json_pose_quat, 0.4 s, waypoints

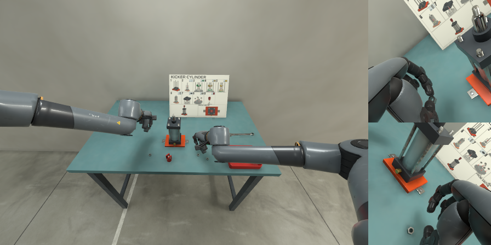R 567 -83 65, 0 1 -100, 94 33 0, 12, tips 17 27 107, 26 66 109, 6 43 74, -13 40 67. L 639 190 141, 0 0 -100, -100 1 0, 2, tips 17 -31 108, 25 -54 109, 6 -45 66, -13 -42 58. Base. Head 0 42. Camera 134 0 634, 74 0 -67, 0 -100 0
{"right": {"position": [0.567, -0.083, 0.065], "rotation": [0.004, -0.580, -0.815, -0.004], "gripper": 0.012, "thumb": [0.017, 0.027, 0.107], "index": [0.026, 0.066, 0.109], "middle": [0.006, 0.043, 0.074], "ring": [-0.013, 0.040, 0.067]}, "left": {"position": [0.639, 0.190, 0.141], "rotation": [0.001, 0.704, -0.711, -0.002], "gripper": 0.002, "thumb": [0.017, -0.031, 0.108], "index": [0.025, -0.054, 0.109], "middle": [0.006, -0.045, 0.066], "ring": [-0.013, -0.042, 0.058]}, "base": [0.000, 0.000, 0.000], "head": [0.001, 0.733]}

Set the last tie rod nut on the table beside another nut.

{"right": {"thumb": [0.017, 0.026, 0.107], "index": [0.026, 0.067, 0.109], "middle": [0.006, 0.044, 0.074]}, "left": {"position": [0.557, 0.232, 0.072], "rotation": [0.003, 0.588, -0.809, -0.002], "gripper": 0.000, "thumb": [0.018, -0.039, 0.104], "index": [0.024, -0.048, 0.105], "middle": [0.006, -0.045, 0.064], "ring": [-0.014, -0.042, 0.058]}, "head": [0.002, 0.733]}
